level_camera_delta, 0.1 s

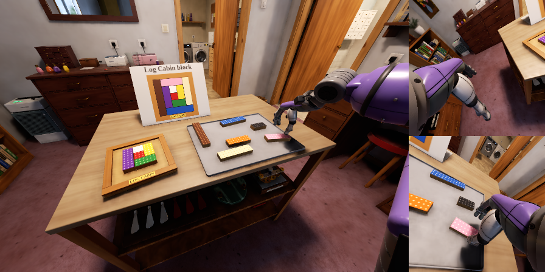R 316 307 464, 0 100 0, -9 0 100, 53, tips 15 12 124, 24 81 126, 6 81 125, -10 40 66. L -481 131 -20, 0 100 0, 58 0 -81, 96, tips 15 12 123, 21 -106 124, 4 -106 125, -12 -107 122. Base. Head -35 37. Camera 377, 0 61 79, 100 0 0

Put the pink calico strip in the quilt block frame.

R499525498500501500490t500505500i500495500m500495500r500500500 L500500500 B500500500
